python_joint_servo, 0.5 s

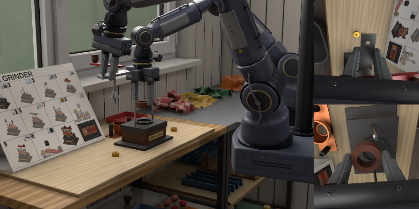R joints -27 51 5 74 -23 67 -39, 514 30 155, 1 0 -100, -99 16 -1, 49. L joints 0 18 2 84 -21 68 -94, 515 274 283, 20 -3 -98, 97 -17 20, 21. Torso joints 506. Base. Camera -208 1578 520, 39 -90 -22, -92 -40 0
right.servo_j([-0.467, 0.889, 0.093, 1.289, -0.409, 1.176, -0.680])
right.gripper.move(0.049)
left.servo_j([-0.006, 0.310, 0.031, 1.468, -0.360, 1.187, -1.638])
left.gripper.move(0.021)
torso.move(0.506)
base.move(0.000, 0.000, 0.000)

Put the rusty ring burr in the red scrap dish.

right.servo_j([-0.341, 0.888, 0.087, 1.142, -0.410, 1.276, -0.858])
right.gripper.move(0.040)
left.servo_j([-0.005, 0.309, 0.032, 1.466, -0.356, 1.189, -1.640])
left.gripper.move(0.000)
